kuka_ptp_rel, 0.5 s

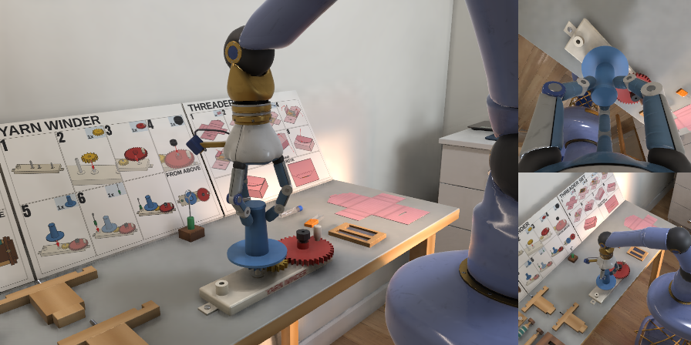R joints -66 23 -62 115 24 55 84, 435 93 130, 0 -1 -100, -2 -100 1, 28, tips 0 -23 145, 19 11 145, -19 11 146. Torso joints 493. Base. Camera 80 646 378, 51 -82 -26, -85 -52 -3

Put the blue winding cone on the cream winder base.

PTP_REL {A1 1.16, A2 1.11, A3 1.32, A4 0.94, A5 1.41, A6 -1.68, A7 -1.08}
GRIP(13.9)
